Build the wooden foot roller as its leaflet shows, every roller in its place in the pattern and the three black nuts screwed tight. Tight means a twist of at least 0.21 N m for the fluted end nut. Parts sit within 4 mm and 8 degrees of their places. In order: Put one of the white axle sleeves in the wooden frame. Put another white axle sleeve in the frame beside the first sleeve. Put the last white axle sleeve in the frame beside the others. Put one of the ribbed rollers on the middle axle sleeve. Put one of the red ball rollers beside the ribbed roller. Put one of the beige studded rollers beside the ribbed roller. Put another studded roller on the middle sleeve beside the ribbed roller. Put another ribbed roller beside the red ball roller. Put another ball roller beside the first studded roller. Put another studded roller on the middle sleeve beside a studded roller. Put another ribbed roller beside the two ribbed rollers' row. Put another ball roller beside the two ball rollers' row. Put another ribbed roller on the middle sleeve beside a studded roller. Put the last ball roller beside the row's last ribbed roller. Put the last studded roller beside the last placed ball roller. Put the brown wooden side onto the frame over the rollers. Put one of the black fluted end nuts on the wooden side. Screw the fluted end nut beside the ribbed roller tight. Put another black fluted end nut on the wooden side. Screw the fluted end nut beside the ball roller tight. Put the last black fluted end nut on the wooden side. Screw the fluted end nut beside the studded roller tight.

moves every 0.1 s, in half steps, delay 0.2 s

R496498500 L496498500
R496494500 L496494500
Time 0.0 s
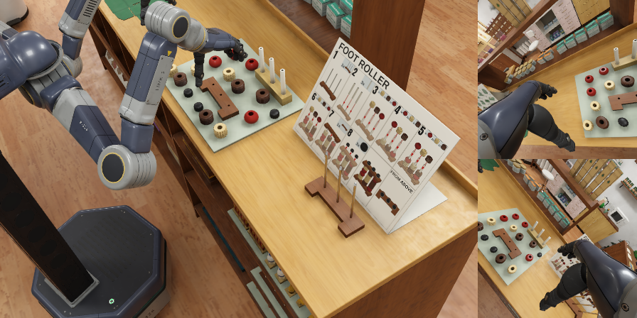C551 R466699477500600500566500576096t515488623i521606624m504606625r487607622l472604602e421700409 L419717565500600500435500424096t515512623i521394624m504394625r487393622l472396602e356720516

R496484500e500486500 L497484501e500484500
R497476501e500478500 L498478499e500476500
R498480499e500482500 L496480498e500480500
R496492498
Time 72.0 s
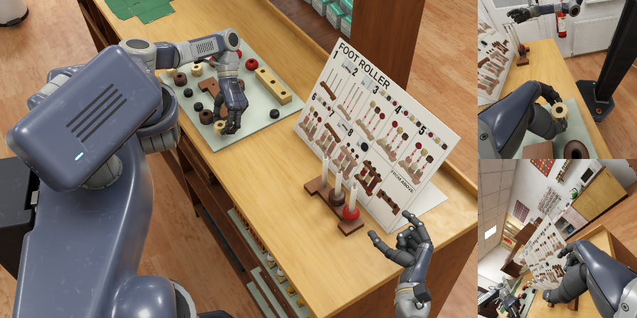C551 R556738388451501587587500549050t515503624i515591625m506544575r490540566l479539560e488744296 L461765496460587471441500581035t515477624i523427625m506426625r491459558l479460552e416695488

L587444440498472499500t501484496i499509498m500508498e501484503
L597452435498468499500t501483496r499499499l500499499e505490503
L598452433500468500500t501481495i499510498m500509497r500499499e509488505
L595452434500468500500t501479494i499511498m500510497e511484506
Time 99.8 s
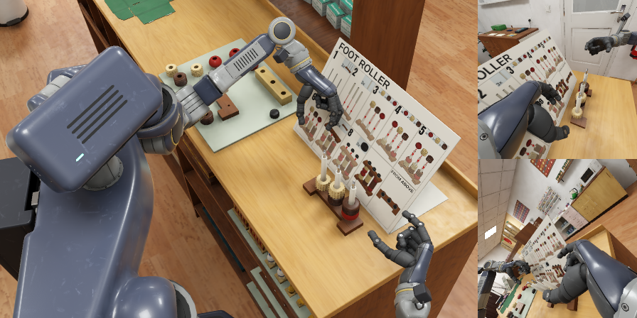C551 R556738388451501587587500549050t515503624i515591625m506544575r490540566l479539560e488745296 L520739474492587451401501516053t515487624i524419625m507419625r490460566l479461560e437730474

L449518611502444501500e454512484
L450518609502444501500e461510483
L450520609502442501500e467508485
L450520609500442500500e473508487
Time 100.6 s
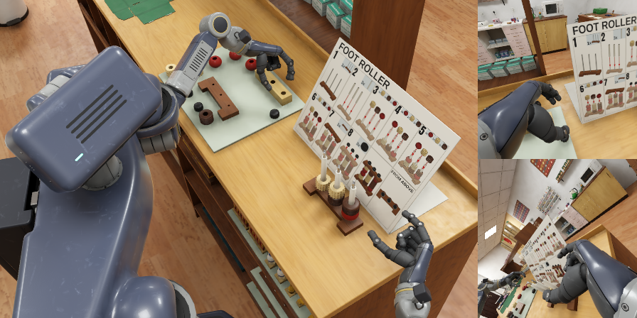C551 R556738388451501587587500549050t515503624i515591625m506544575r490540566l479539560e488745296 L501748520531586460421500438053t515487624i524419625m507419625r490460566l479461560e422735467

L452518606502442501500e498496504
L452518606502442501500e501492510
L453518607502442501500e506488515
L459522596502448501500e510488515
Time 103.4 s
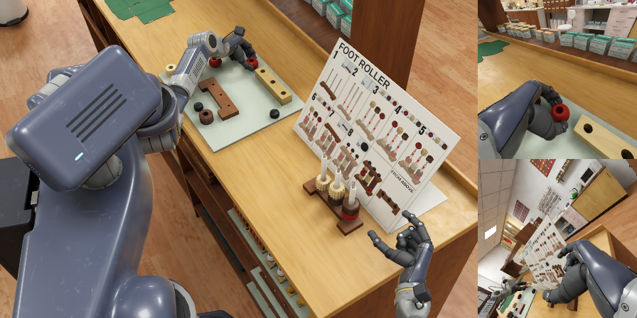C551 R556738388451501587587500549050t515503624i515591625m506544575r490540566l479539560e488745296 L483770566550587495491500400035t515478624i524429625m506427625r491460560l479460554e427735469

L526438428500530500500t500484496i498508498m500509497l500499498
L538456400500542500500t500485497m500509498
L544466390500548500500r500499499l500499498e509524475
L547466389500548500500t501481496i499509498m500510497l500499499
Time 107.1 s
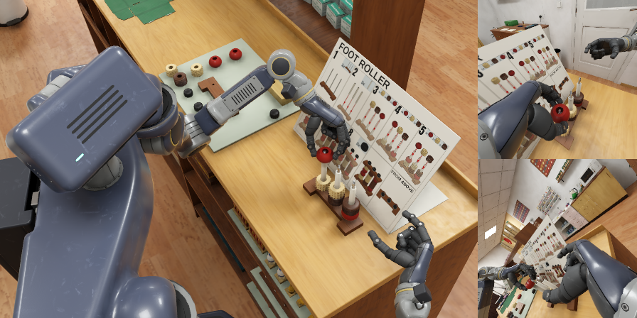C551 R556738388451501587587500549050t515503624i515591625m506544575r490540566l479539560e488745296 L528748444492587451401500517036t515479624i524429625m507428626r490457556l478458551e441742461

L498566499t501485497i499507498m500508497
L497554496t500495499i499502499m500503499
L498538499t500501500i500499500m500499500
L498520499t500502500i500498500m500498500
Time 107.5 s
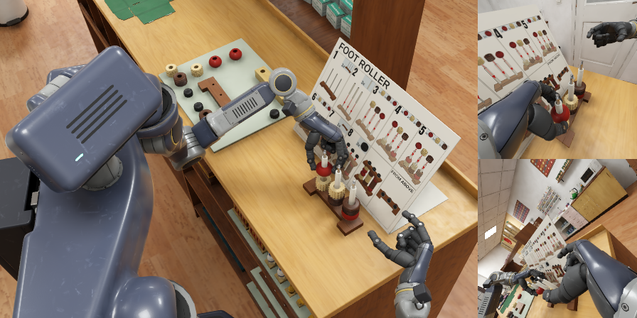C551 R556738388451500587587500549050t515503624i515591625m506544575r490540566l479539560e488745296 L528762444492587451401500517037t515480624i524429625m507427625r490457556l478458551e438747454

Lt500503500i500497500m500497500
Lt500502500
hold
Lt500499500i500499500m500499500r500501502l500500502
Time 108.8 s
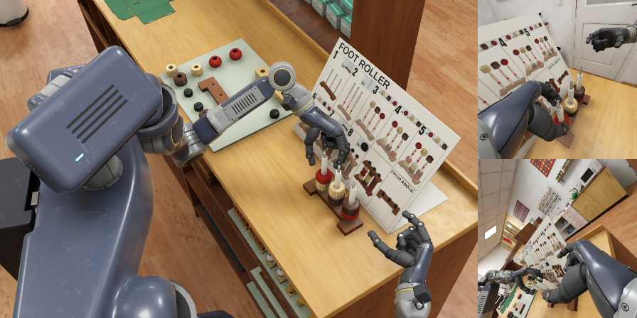C551 R556738388451500587587500549050t515503624i515591625m506544575r490540566l479539560e488745296 L528743445492587451401500517043t515482624i524425625m507424626r490460565l479461559e442740464

L440466577498476499500t500505500m500496500e457498504
L422500597497468501500e437516482
L418516601499466502500e436520474
L420520600500466500500e445518472
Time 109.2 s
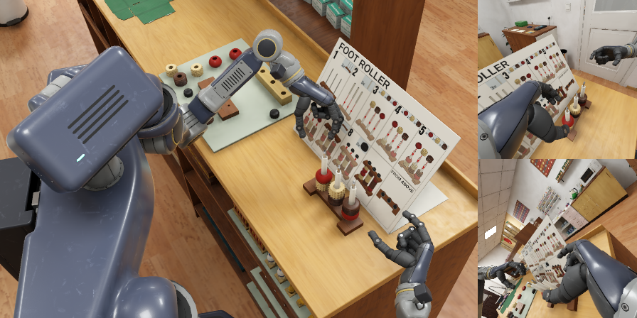C551 R556738388451500587587500549050t515503624i515591625m506544575r490540566l479539560e488745296 L517733459500587450400500501054t515487624i523419625m507419625r490460566l479461559e435738466

L422522601500468500500e452514476
L422522601500468500500e459508480
L420522600502466501500e464504483
L420520600502466501500e481506485
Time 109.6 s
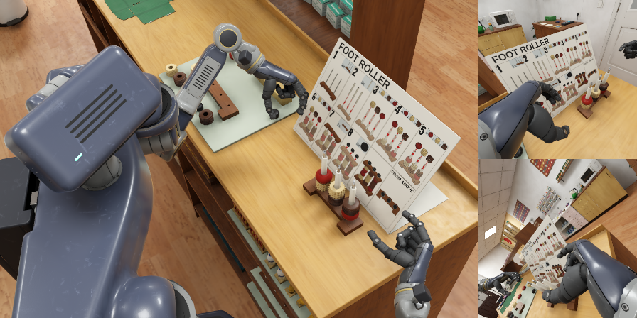C551 R556738388451500587587500549050t515503624i515591625m506544575r490540566l479539560e488745296 L502737478511586451402501478054t515488624i523419625m507419625r490460566l479461559e424742460

L420520600502466501500e501508489
L421520598499466502500e506504497
L422520597499466502500e509498505
L421520598502468501500e512494511
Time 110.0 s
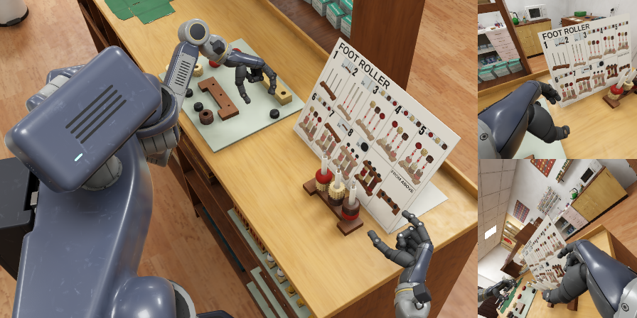C551 R556738388451500587587500549050t515503624i515591625m506544575r490540566l479539560e488745296 L483742504525586456413500451054t515488624i523419625m507419625r490460566l479461559e422743458

L423520599502468501500e508490518
L423520599502466501500e507484524
L423520599502466501500e504480527
L423520599502466501500e502474533
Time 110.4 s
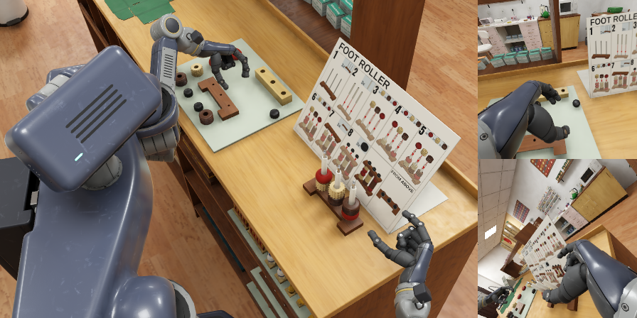C551 R556738388451501587587500549050t515503624i515591625m506544575r490540566l479539560e488745296 L466747526535586463428500431054t515488624i523419625m507419625r490460566l479461559e424741461

L422520601502464501500e505470537
L425520600502464501500e503464540
L427520597502466501500
L432522588503470504500
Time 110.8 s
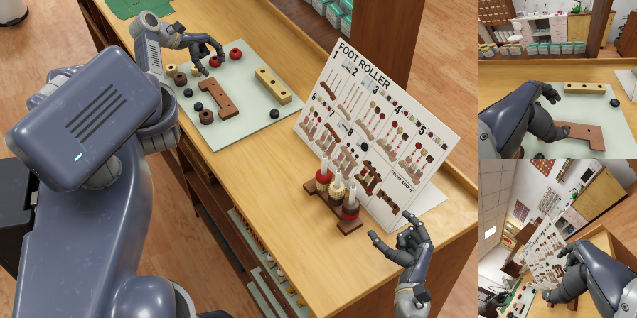C551 R556738388451501587587500549050t515503624i515591625m506544575r490540566l479539560e488745296 L450752548544586473448500415054t515488624i523419625m507419625r490460566l479461559e424734469

L441524575503474504500
L463530548502482501500
L484532521
L496520507504496502500
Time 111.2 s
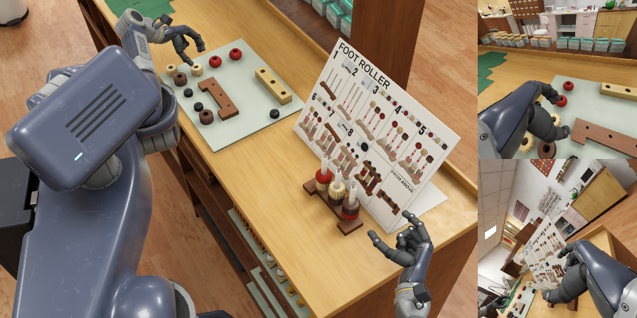C551 R555738388451501587587500549050t515503624i515591625m506544575r490540566l479539560e488745296 L437758564547586481464499407054t515488624i523419625m507419625r490460566l479461559e420725476

hold
hold
L499498497500500500500
hold
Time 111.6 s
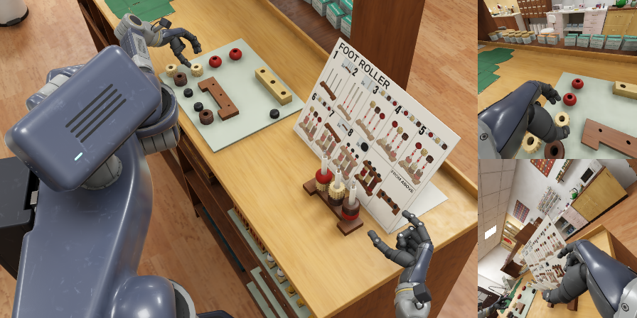C551 R556738388451500587587500549050t515503624i515591625m506544575r490540566l479539560e488745296 L437761565547587483466500406054t515488624i523419625m507419625r490460566l479461559e420725476

L501500498
L501514498
L502532496
L502540496
L501540498t500495500i500504500m500504500
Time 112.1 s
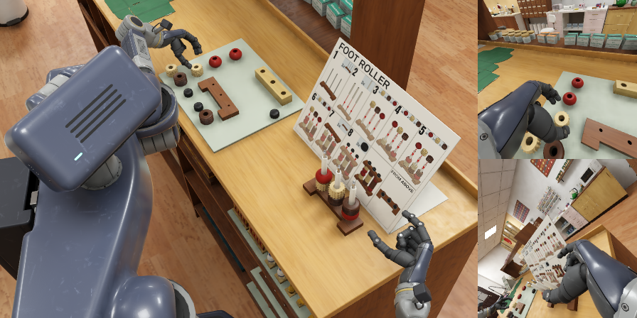C551 R556738388451501587587500549050t515503624i515591625m506544575r490540566l479539560e488745296 L438766565547587483466500406054t515488624i523419625m507419625r490460566l479461559e421726476

L498534499t500488500i500511500m500512500
L499526497t500489499i500504500m499504499r500500499l500500499
L499514497t500499500i500501500m500502500r500500501l500501500
Lt500499500i500501500m500502500
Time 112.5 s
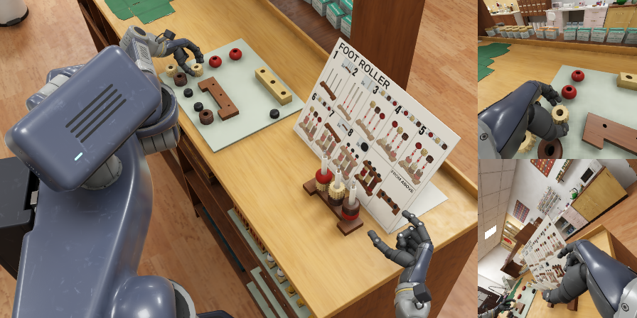C551 R556738388451501587587500549050t515503624i515591625m506544575r490540566l479539560e488745296 L438772565547587483466500406038t515480624i523426625m507426625r490460566l479461559e421726476

Lt501485497i500509499m500510498r500500499l501500499
Lt503470491i499516497m499516495r500500497l501500497
Lt503464487i498518495m499518493
Lt503468489i498516496m499517494r500500497l501500497
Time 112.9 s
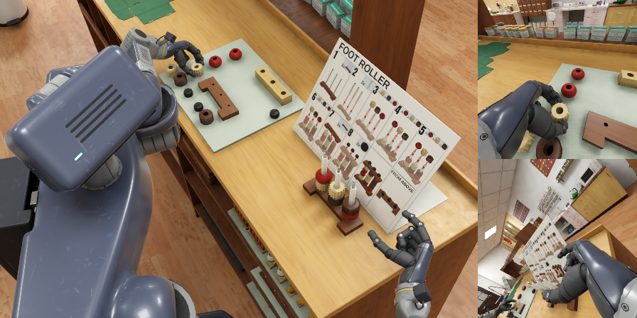C551 R556738388451501587587500549050t515503624i515591625m506544575r490540566l479539560e488745296 L438773565547587483466500406035t516477624i524428625m506428625r490460564l479461557e421726475

Lt502469490r500500497
Lt502472491i499515496m500516495r500500497l501499498
L496488498t501477493i499512497m500513496r500500497l500500498
L496470498t501480495i499510498m500511497r500500497l500500498
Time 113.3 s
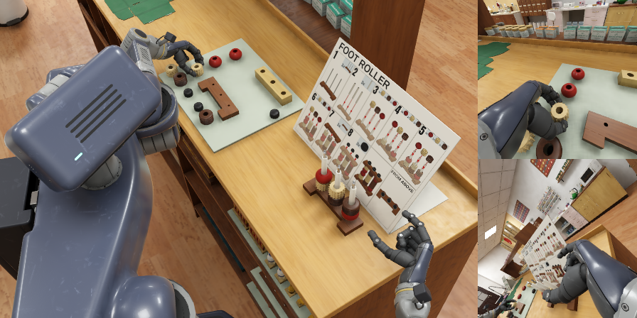C551 R556738388451501587587500549050t515503624i515591625m506544575r490540566l479539560e488745296 L438773565547587483466500406034t516477624i524428625m506428625r490460561l480461555e421726475

L503448490500504500500t501482496i499509499m500510498l500500498
L516430475500512500500t500484497i499508499m500509498r499499498l500499498
L538434450500524500500t500485497i499507499
L561454426500538500500t500486497m500507498r500499498l500499499
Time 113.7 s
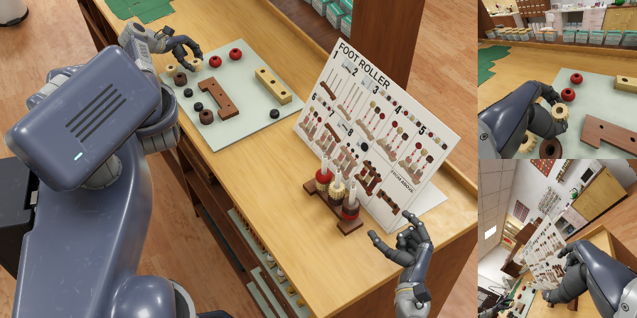C551 R555738388451501587587500549050t515503624i515591625m506544575r490540566l479539560e488745296 L439763563546587481462500407035t515478624i524428625m506428626r490460558l479460552e422727475

L574470410498546499500t501487497i499505499r500499499l500499499
L577474405499548497500t501488498e517528477
L578474403499548497500r500499499l500499500
L578474403498548499500t501486497i499506499r500499499l500499500
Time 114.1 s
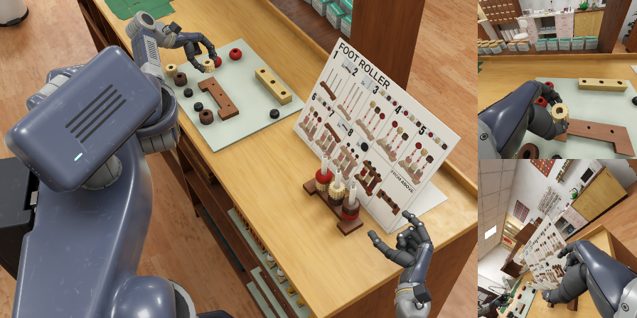C551 R556738388451500587587500549050t515503624i515591625m506544575r490540566l479539560e488745296 L456755542537587467433500426036t515479624i523428625m506428626r490459557l478459551e426734470

L578474403498548499500t501485497r500499499
L579476404498548499500r499499499
L579476404498548499500t500485497i499507499m500508498
L580474403498548499500e526510489
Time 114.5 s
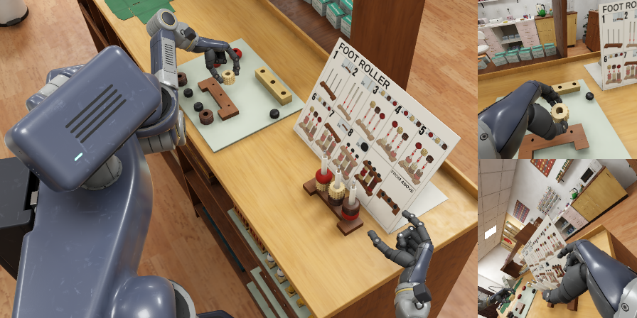C551 R556738388451501587587500549050t515503624i515591625m506544575r490540566l479539560e488745296 L471750524525587457414500450036t515479624i523428625m506428626r490458556l478458551e432738466

L578472403498548499500e509504496
L578474403498548499500e494496503
L578474403499546497500e486488513
L579474402499546497500t501486497i500506498m500507497e488480523
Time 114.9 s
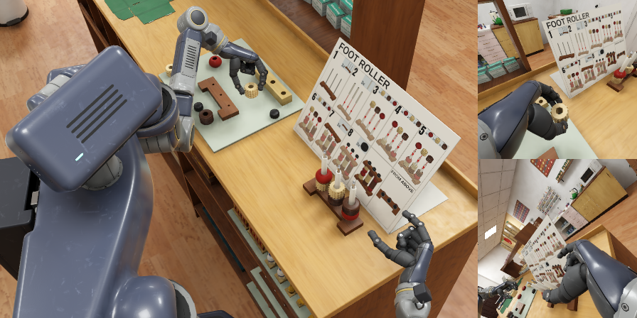C551 R556738388451500587587500549050t515503624i515591625m506544575r490540566l479539560e488745296 L488745504508587451401499483035t515479624i523428626m506428626r489457556l478458551e434739465

L579474402498546499500e494468536
L580474400498546499500e504456543
L579474402496546498500t501484496i499507499m500508498e526454544
L579474402496546498500t501481495i499509498m500510497e557462533
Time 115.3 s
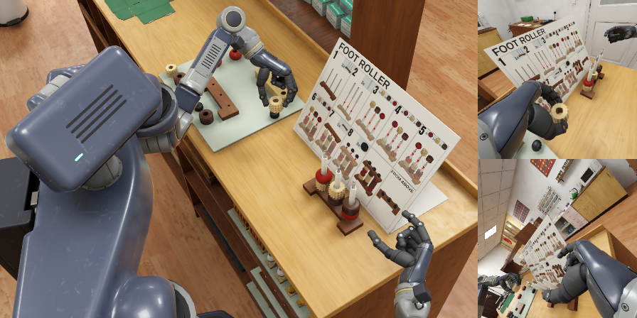C551 R556738388451501587587500549050t515503624i515591625m506544575r490540566l479539560e488745296 L505740483490587452402499518035t515479624i524428625m506428625r489457556l478458551e433733472

L580474400498546499500t501480495e582468522
L580474400499546497500e595466513
L579474402499546497500e602462505
L577474401500544500500e609458496
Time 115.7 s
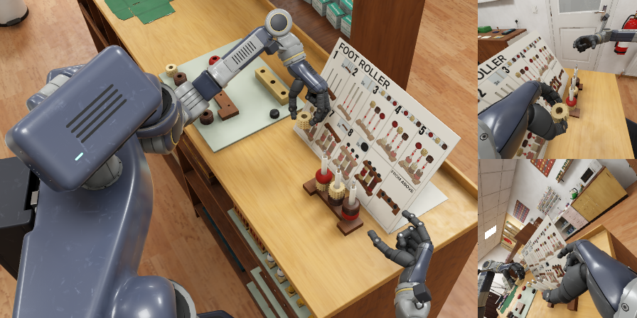C551 R556738388451500587587500549050t515503624i515591625m506544575r490540566l479539560e488745296 L522734462474587457414500551035t515478624i524428625m506428625r489457556l478458551e448725478

L572476405500542500500e608454486
L563478414501538498500
L547490435499530497500
L526508460498518499500
